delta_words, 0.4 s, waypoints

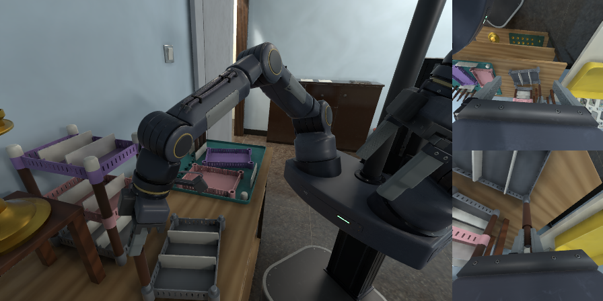R -172 337 286, -34 93 -16, 45 1 -89, 13. L 237 169 289, -39 91 12, -29 0 -96, 110. Base. Camera 1273, 0 43 90, 100 0 0

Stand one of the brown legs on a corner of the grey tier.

R down 4 tipright 1 close 13 L right 0 tipaway 0 B500500500
